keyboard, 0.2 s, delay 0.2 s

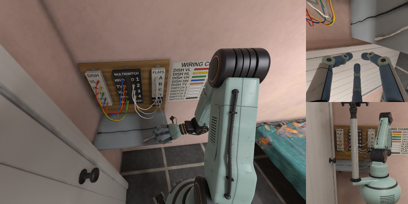R 19 569 309, -91 41 -1, 37 81 -46, 26, tips 0 -21 146, 18 11 147, -18 11 146. Base. Head -25 43. Camera 1544, 0 69 73, 100 0 0

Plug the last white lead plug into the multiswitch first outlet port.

> a14 f22 s8 i4 q6 l3
